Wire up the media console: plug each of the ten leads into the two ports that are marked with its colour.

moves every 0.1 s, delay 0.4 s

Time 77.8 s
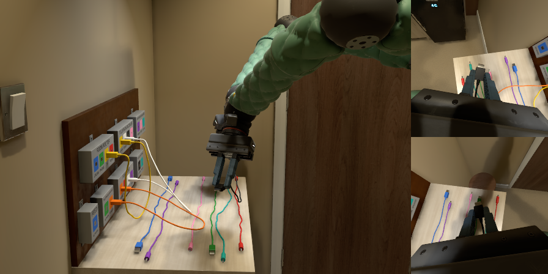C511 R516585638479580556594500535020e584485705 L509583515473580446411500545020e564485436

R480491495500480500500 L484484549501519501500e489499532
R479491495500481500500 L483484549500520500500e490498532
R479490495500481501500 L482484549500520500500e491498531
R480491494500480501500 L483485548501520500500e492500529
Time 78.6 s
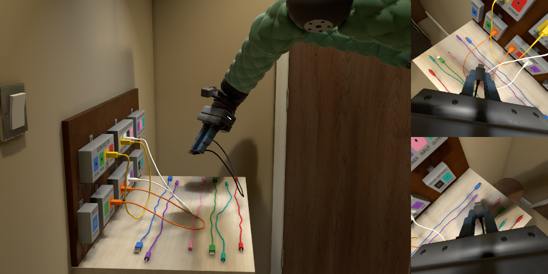C511 R496578635450580533555500583020e590479710 L492570561447580472454501589020e555477464

R466524491500482500500e486532493 L468495533500518500500e493514522
R465533491500485500500e482540490 L466499523501515500500e494517517
R466539493499488500500e479535483 L467503514501512500500e494519514
R467535493499490501500 L468503509501510501500e494520514
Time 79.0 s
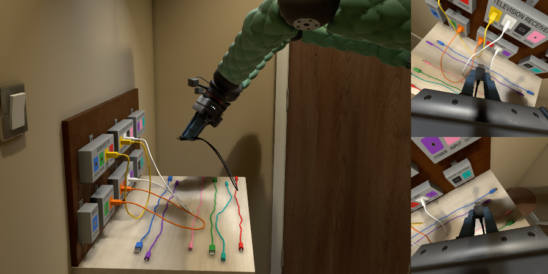C511 R486579632443580520532500595020e590480711 L484566579441580486478501598020e553476473

R470528495500493501500 L470502505501507501500e495518514
R472516497500496500500 L472501503500504501500e495518517
R475505499 L475498501500502500500e495517518
R480500500 L480498500e496516516
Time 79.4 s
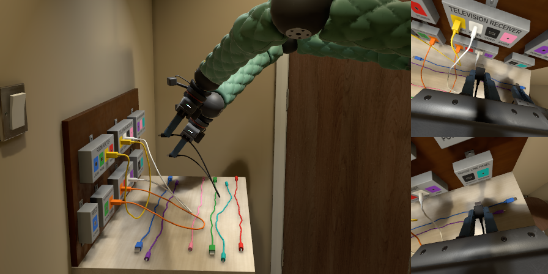C511 R469596629440580505509500600020e583493705 L467567590440580500501500600020e551481480

R487499500500500501500 L486498500e497513514
R494498500 L494499499e497511512
R499498500 L499498499e498511508
hold
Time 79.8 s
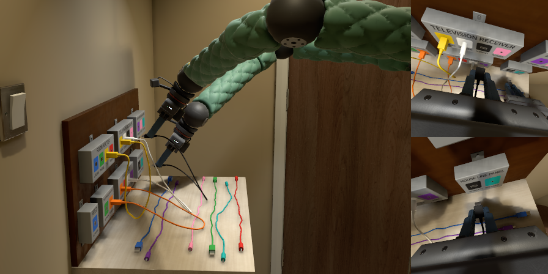C511 R458601628440580503505500600020e578496700 L456567591440580503505500600020e550484483

hold
hold
R501499499
hold
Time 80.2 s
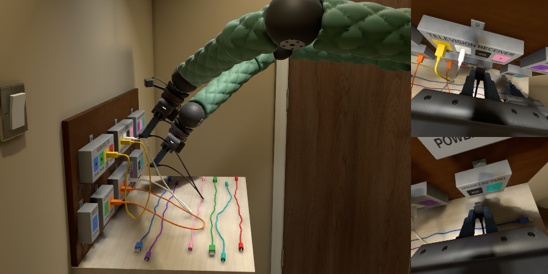C511 R455601629440580503505501600020e577497698 L453567591440580503505500600020e550485485

hold
hold
L502498498
hold
hold
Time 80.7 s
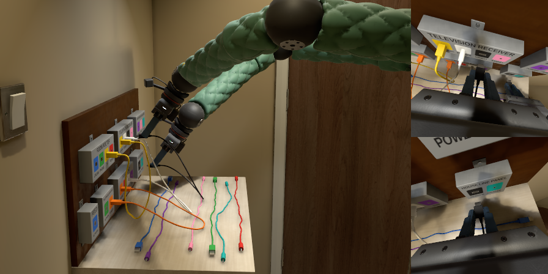C511 R455601628440580503505501600020e577497698 L453567591440580503505500600020e550485485

R501498498
hold
R499498499 L498498499
R494498499 L493498499
R489498499 L489498499
R487498499 L487498499
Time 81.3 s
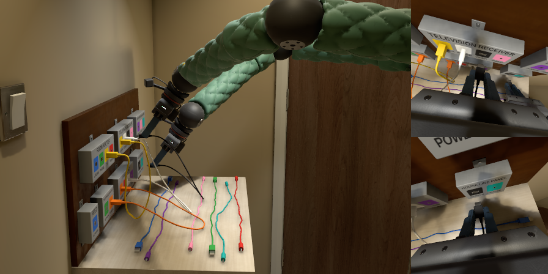C511 R455601628440580503505501600020e577497698 L453567591440580503505500600020e550485485

R488498499 L488497500500500501500
R491498500 L491497500
R494497500 L494498499
R495497500 L493498499e498510514
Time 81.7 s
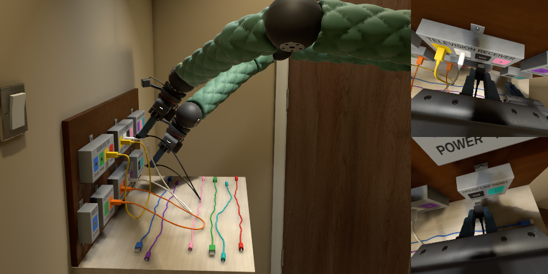C511 R451601628440580503506501600020e575498695 L449567591440580503505500600020e549487487

R493498500 L492498499
R492498500 L491498499
R492498500 L490498499
R491498500 L490498499
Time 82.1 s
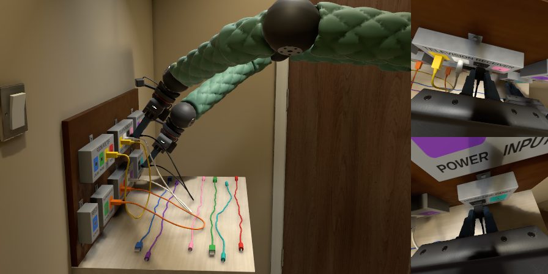C511 R448601628440580503505501600020e573499693 L446567591441580503505501600020e549488489

R491498500 L491498500
hold
hold
hold
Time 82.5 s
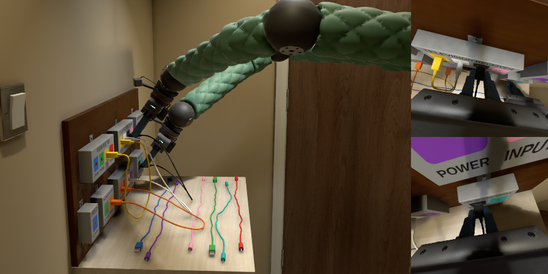C511 R447601629441581503505501600020e572499692 L445567591441581503505501600020e549489490

R499498499 L497498499
R502498499500500502511 L500499499501500503511
R503498499 L501498499501500502500
hold
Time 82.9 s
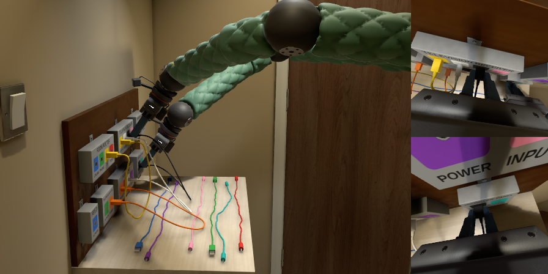C511 R446601629441581503505500600020e572499692 L445567591442581502505501600020e549489491

hold
R504495498 L504497498
R508491498 L506495498
R514487498 L508494498
